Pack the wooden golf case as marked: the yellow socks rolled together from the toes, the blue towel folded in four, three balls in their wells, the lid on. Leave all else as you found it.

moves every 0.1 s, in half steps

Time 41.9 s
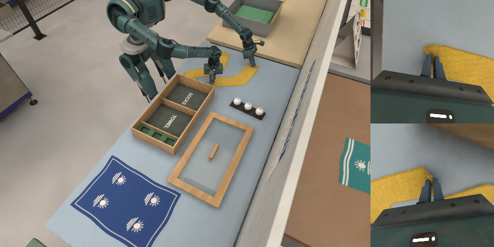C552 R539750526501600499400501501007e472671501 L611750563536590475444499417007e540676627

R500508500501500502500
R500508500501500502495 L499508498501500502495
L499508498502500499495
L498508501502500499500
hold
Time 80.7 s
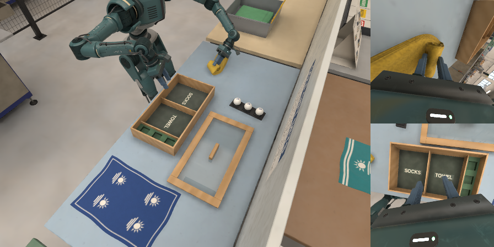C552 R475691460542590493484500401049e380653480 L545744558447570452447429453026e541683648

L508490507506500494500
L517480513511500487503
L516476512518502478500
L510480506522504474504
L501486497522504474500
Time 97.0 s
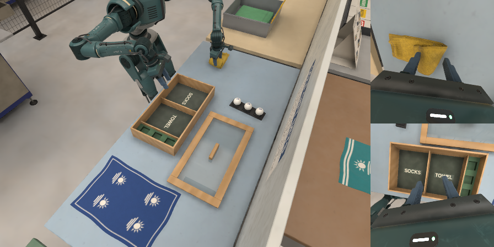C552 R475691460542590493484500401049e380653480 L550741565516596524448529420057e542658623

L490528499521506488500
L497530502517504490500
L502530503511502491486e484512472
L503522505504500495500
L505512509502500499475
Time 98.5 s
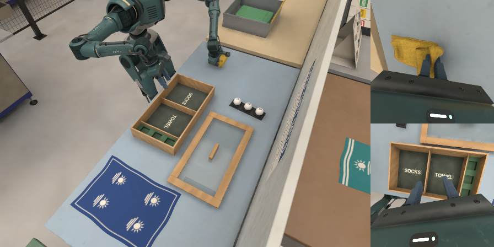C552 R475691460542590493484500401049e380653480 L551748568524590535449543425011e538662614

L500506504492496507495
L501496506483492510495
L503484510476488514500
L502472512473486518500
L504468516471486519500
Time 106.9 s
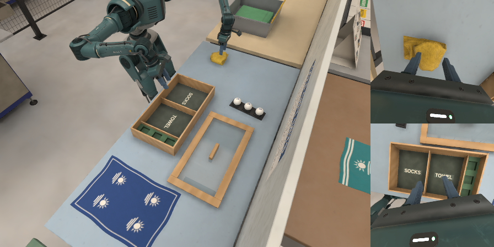C552 R475691460542590494484500401049e380653480 L559733579498600496457496410054e547655652

hold
L499498498
hold
hold
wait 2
L495508499507500496500
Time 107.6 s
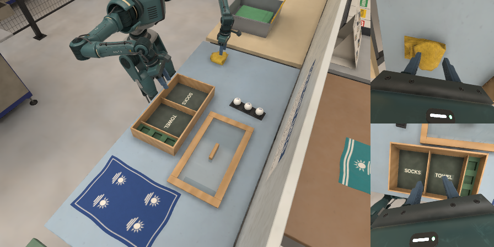C552 R475691460542590493484500401049e380653480 L559732579500600500457500410054e547654650

L489516497515500494500
L484524493520500491500
L482530492525500488500
L479532491529500486500
L479532491529500486500
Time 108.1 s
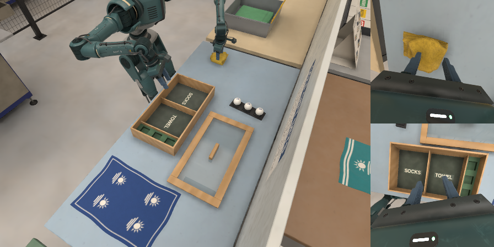C552 R475691460542590493484500401049e380653480 L554740577510597522458524413054e546656636

L483530494525500488500
L489530497521500488500
L496530500516500491500
L499530503512500493488
L501522506e494508485
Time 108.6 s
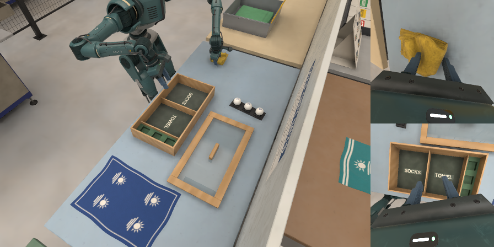C552 R475691460542590493484500401049e380653480 L552747576518591537461541418050e542662623

L502514508502502499475
L506514515
L505514513501500502490
L505514513501498502490
L507516512500500500490
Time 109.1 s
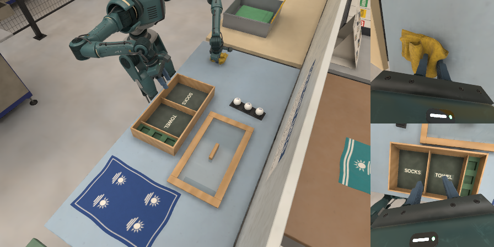C552 R475691460542590493484500401049e380653480 L553749578518591538461542418021e542662623

L505514509500500500490
L501514506501500502490
L499516503499500503492
L499516503498500501492
L499516503497500502493
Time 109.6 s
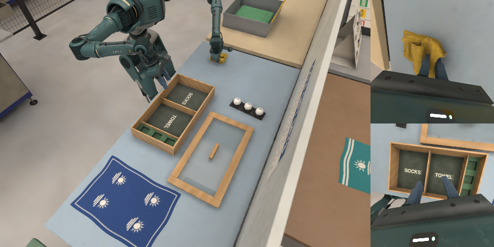C552 R475691460542590493484500401049e380653480 L553748579519590539461543419014e542662623

L501514502495500503493
L502506503490500506493
L501496506483500510500
L504484511474500515500
L507472512468500516500
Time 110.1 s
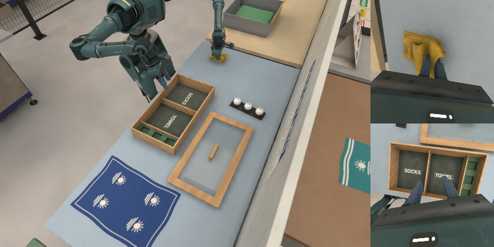C552 R475691460542590494484500401049e380653480 L554745581512596525458528414011e545660632

L508466514468500516500
L509468516468500516500e509482589
L511474519468500516500e503490590
L512480521468500516500e498500589
L515486522468500516500e493506580
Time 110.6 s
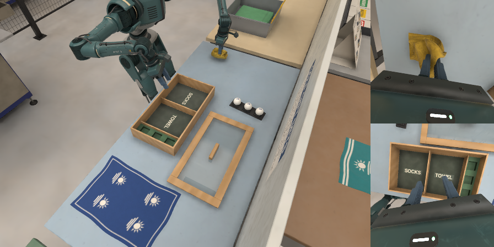C552 R475691460542590494484500401049e380653480 L557739586498600495456495410011e547657656

Re500500500 L515490522468500516500
L512492521468500516500
L512498521468500516500
L513500518468500516500
L513504518468498516500
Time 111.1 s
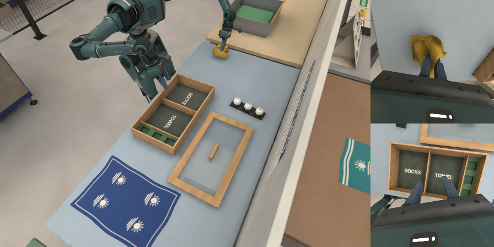C552 R475691460542590494484500401049e380653480 L561738592483592466459462417010e542662675

L513508518468498516500
L513510518468500516500
L512514516468500516500
L511518515468500513500e484528521
L510518513474500510500
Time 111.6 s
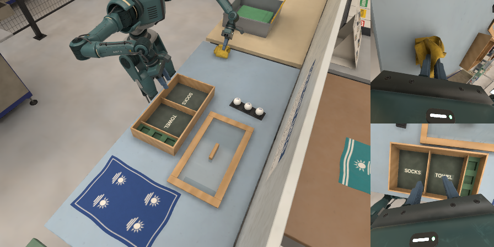C552 R475691460542590494484500401049e380653480 L564741597471575440467434432010e537670684

L507514508482500508524
L502510503491500505500
hold
L500500500
L499498503
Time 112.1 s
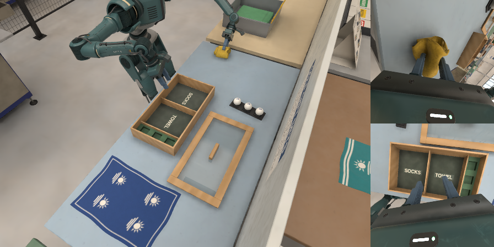C552 R475691460542590493484500401049e380653480 L564743597469570436469429437034e536673684

L504490511507500496500
L511480519517500493508
L510476517525500488500
L507478508529502486521
L503482498531502485500
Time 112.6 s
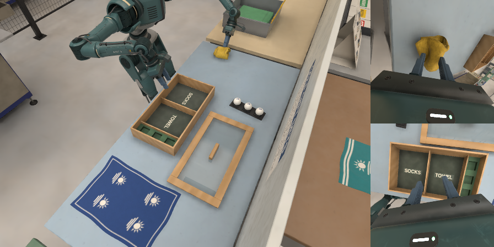C552 R475691460542590493484500401049e380653480 L566737601476584451463446425036e537667685

L502486492532500484535
L499488487533500486500e520464466
L497488483532500487532
L499488482531500485500
L498488480532500484527
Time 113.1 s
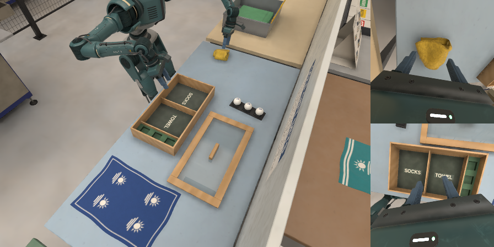C552 R475691460542590493484500401049e380653480 L566734596490597479458476413081e542659675

L497486483532500484500
L497486483529500486514
L499490487522500490500
L501494493514500492500
L501496497
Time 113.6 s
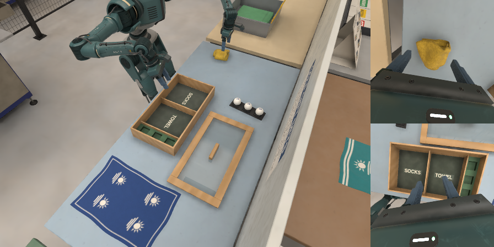C552 R475691460542590493484500401049e380653480 L566731593500600499456499410100e546654663

L500498500502500499500
L500500500
hold
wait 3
L486524499500500500509
L475548500501500502510
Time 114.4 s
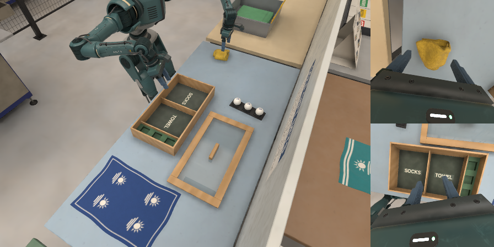C552 R475691460542590493484500401049e380653480 L565733593500600499457500410101e546655662

L478562501
L488562500e501524486
L496560500e500520488
L500550500
L500530500
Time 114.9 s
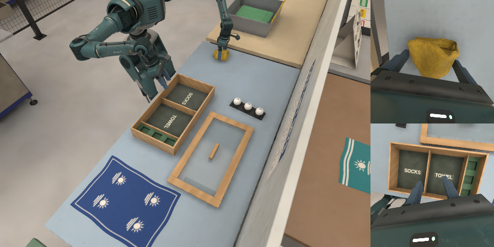C552 R475691460542590494484500401049e380654480 L562749593499600500457500410110e546662659

hold
L500500500
L500500500500500500490
L500500500500500500490
L500500500500500500490
L500500500500500500490
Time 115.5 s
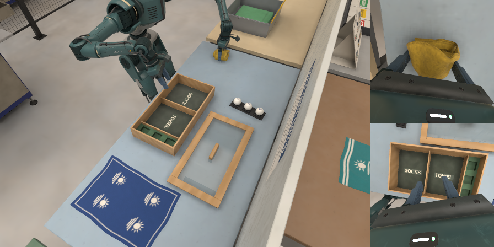C552 R475691460542590493484500401049e380654480 L562750593500600500456500410100e546662659

L500500500500500500490
L500500500500500500490
L500500500500500500490
L500500500500500500490
L500500500500500500490
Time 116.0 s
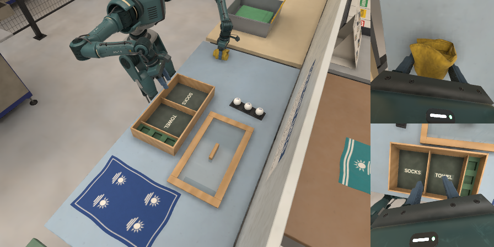C552 R475691460542590493484500401049e380654480 L562750593500600500456500410072e546662659

L500500500500500500490
L500500500500500500490
L501500502500500500490
L501500502500500500490
L500502500500500500490
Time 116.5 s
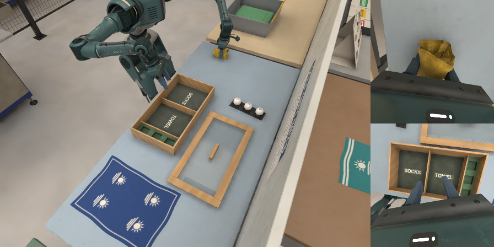C552 R475691460542590493484500401049e380654480 L562750593500600500456500410050e546662659

L500502500500500500490
L500500500500500500490
L500500500500500500490
L500502500500500500493
L500502500
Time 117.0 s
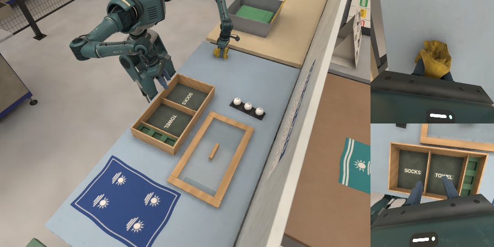C552 R475691460542590493484500401049e380654480 L562750593500600500456500410029e546662659

hold
L500498500
L500476500
L500450500500500500496
L500428500500500500509
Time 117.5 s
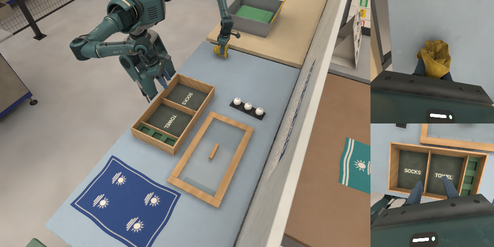C552 R475691460542590494484500401049e380654480 L562743593500600500456500410027e546660660

L501422502500500500500
L500448500
hold
hold
L500500500
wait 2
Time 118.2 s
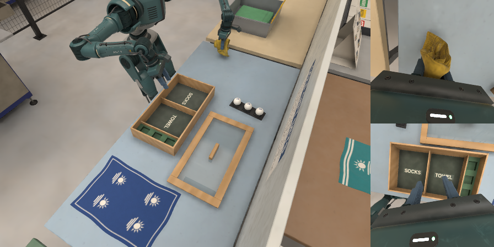C552 R475691460542590493484500401049e380654480 L562734593500600500456500410029e546655663

hold
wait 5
L500480500
L499458503
L496444509
L493444520497502502500
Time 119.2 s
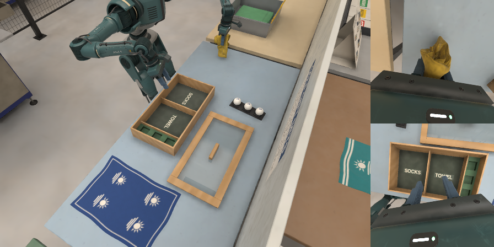C552 R475691460542590494484500401049e380654480 L561725594500600499456499410029e545652665

L490452527488504507500
L486466531481506511500
L486480529480506509500
L491490524486504508500
L494496513493502504500
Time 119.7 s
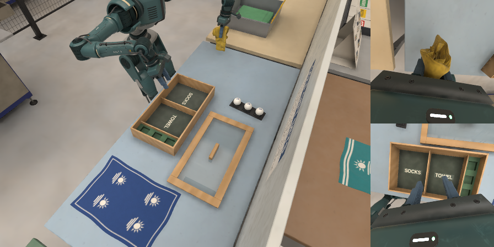C552 R475691460542590494484500401049e380654480 L558718602492599485453483413029e541652680

hold
L500500500
hold
hold
hold
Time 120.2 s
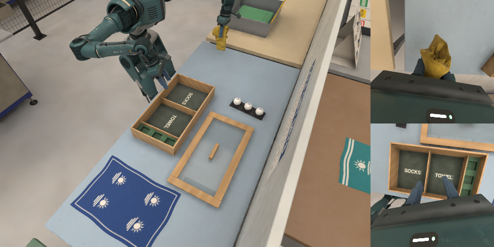C552 R475691460542590493484500401049e380654480 L558718602492599485453483413029e540652681

hold
hold
hold
hold
B500498500
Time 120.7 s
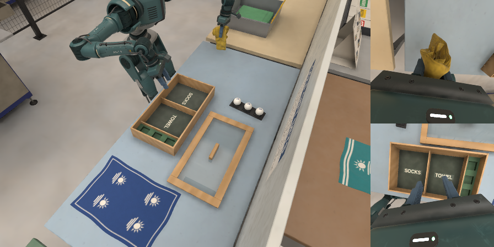C552 R475691460542590493484500401049e380654480 L558718602492599485453483413029e540652681

B500497500
B500495500
B500494500
B500492500
B500491500
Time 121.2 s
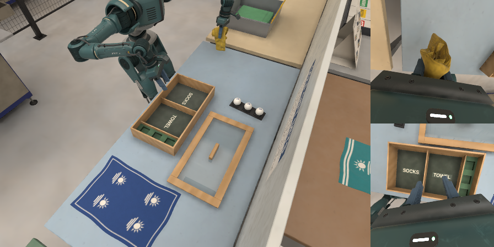C552 R474691457542590493484500401049e379654477 L557718599492599485453483413029e539652679

B501491500
B501491500
B500490500
B500490500
B500490500
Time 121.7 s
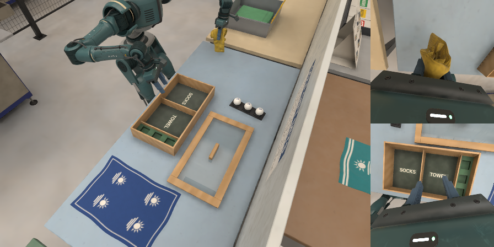C552 R471691452542590494484500401049e376654472 L554718594492599485453483413029e536652674

B500490500
B500491500
B501492500
B501494500
B500495500
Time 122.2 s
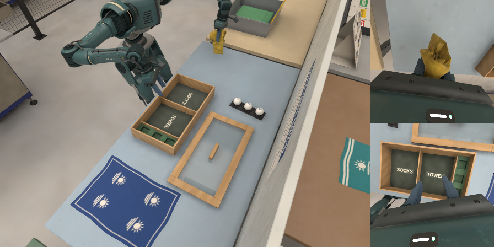C552 R469691448542590494484500401049e374654468 L552718590492599485453483413029e534652670

L500500500498500501500 B500496500
hold
B500499500
B500499500
B500497500
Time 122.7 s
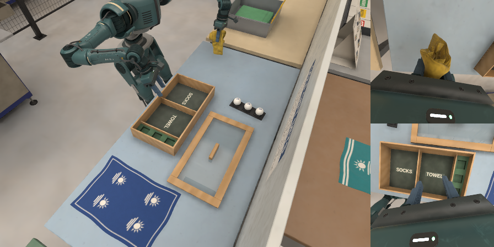C552 R469691447542590493484500401049e374654467 L552718589492598484453482414029e534652669

B500496500
B500495500
B500494500
B500492500
B500491500
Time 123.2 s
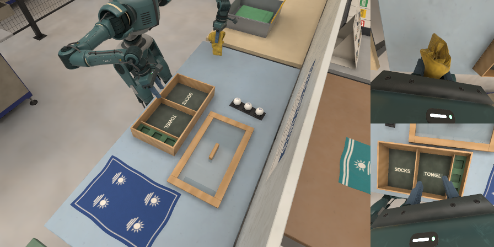C552 R467691444542590493484500401049e372654464 L550718586492598484453482414029e532652666

B501490500
B501490499
B500490499
B500490500
B500490501
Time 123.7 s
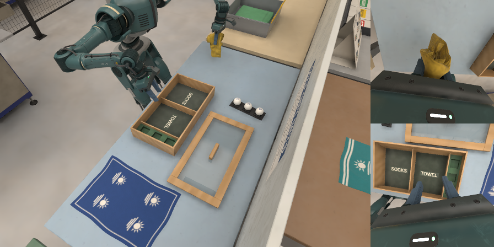C552 R464691439542590493484500401049e370654460 L547718581492598484453482414029e530652661

L500500500 B500490500
B500491500
B501492500
B501493500
B500494500
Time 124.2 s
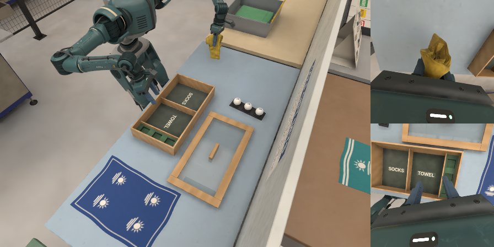C552 R463691435542590493484500401049e368654455 L546718577492598484453482414029e528652657

B500495500
B500497500
hold
B500499500
B500498500
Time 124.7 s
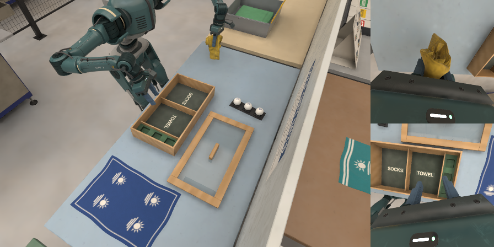C552 R462691434542590493484500401049e367654454 L545718576492598484453482414029e527652656

B500497500
B500496500
B500494500
B500493500
B500492500
